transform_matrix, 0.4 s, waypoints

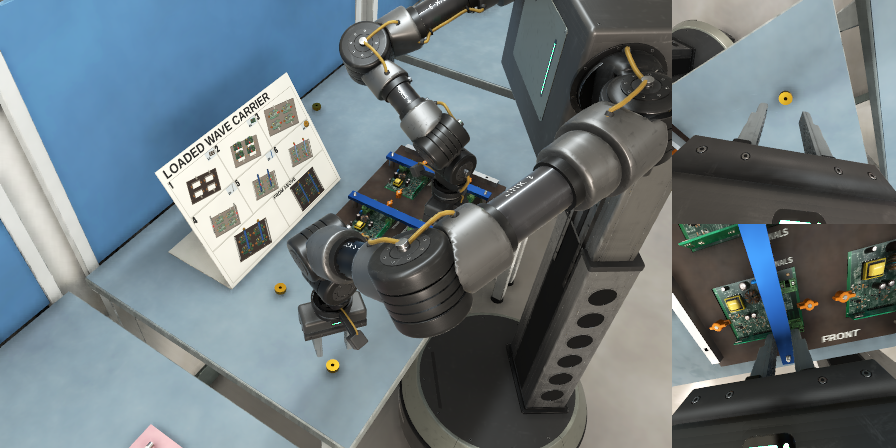R 240 -4 50, -1 0 -100, -58 -82 0, 21. L 482 303 84, -1 0 -100, 96 27 -1, 45. Base. Camera 476 909 1049, 0 -69 -73, -100 1 -1
right matrix: 0.818 -0.576 -0.009 0.240 -0.576 -0.818 0.002 -0.004 -0.009 0.004 -1.000 0.050; gripper: 0.021
left matrix: -0.267 0.964 -0.006 0.482 0.964 0.267 -0.005 0.303 -0.003 -0.007 -1.000 0.084; gripper: 0.045
base: 0.000 0.000 0.000

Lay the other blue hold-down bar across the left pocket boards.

right matrix: 0.817 -0.577 -0.001 0.240 -0.577 -0.817 0.001 -0.003 -0.001 -0.001 -1.000 0.049; gripper: 0.032
left matrix: -0.267 0.964 -0.006 0.482 0.964 0.267 -0.005 0.304 -0.003 -0.007 -1.000 0.084
